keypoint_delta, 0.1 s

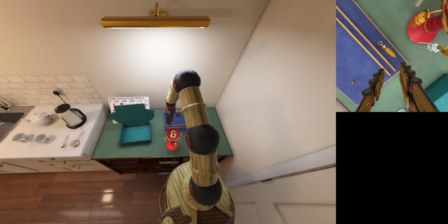R 25 907 605, 0 100 -2, -56 -1 -83, 33. Base. Camera 1080, 0 78 62, 100 0 0

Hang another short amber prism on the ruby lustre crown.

R509541498482499510515500495 B500500500
